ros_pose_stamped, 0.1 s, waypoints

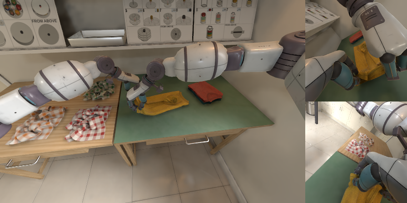R 629 11 870, -1 -6 -100, 6 100 -6, 0, tips 22 51 151, 30 71 154, 6 70 153. L 761 29 871, 1 -4 -100, -27 96 -4, 2, tips 23 -49 151, 29 -72 154, 6 -71 153. Base. Head -9 46. Camera 236 -12 1320, 69 -10 -72, -15 -99 0
right_pose: {position: {x: 0.6293, y: 0.0109, z: 0.8702}, orientation: {x: -0.031, y: -0.999, z: 0.029, w: 0.006}}
right_gripper: {position: 0.0000}
right_thumb: {thumb_x: 0.0223, thumb_y: 0.0506, thumb_z: 0.1507}
right_index: {index_x: 0.0302, index_y: 0.0709, index_z: 0.1536}
right_middle: {middle_x: 0.0060, middle_y: 0.0697, middle_z: 0.1531}
left_pose: {position: {x: 0.7606, y: 0.0287, z: 0.8708}, orientation: {x: -0.138, y: 0.990, z: -0.021, w: 0.002}}
left_gripper: {position: 0.0017}
left_thumb: {thumb_x: 0.0228, thumb_y: -0.0491, thumb_z: 0.1515}
left_index: {index_x: 0.0293, index_y: -0.0718, index_z: 0.1537}
left_middle: {middle_x: 0.0058, middle_y: -0.0707, middle_z: 0.1529}
base: {forward: 0.0000, left: 0.0000, turn_left: 0.000}
head: {pan: -0.150, tilt: 0.799}

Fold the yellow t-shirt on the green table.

right_pose: {position: {x: 0.6333, y: -0.0301, z: 0.9102}, orientation: {x: -0.031, y: -0.999, z: 0.015, w: 0.008}}
right_thumb: {thumb_x: 0.0233, thumb_y: 0.0596, thumb_z: 0.1477}
right_index: {index_x: 0.0299, index_y: 0.0636, index_z: 0.1512}
right_middle: {middle_x: 0.0060, middle_y: 0.0674, middle_z: 0.1517}
left_pose: {position: {x: 0.7645, y: -0.0123, z: 0.9108}, orientation: {x: -0.138, y: 0.990, z: 0.006, w: -0.003}}
left_gripper: {position: 0.0000}
left_thumb: {thumb_x: 0.0228, thumb_y: -0.0600, thumb_z: 0.1475}
left_index: {index_x: 0.0293, index_y: -0.0637, index_z: 0.1507}
left_middle: {middle_x: 0.0058, middle_y: -0.0676, middle_z: 0.1519}
base: {forward: -0.0005, left: 0.0002, turn_left: 0.000}
head: {pan: -0.152, tilt: 0.799}
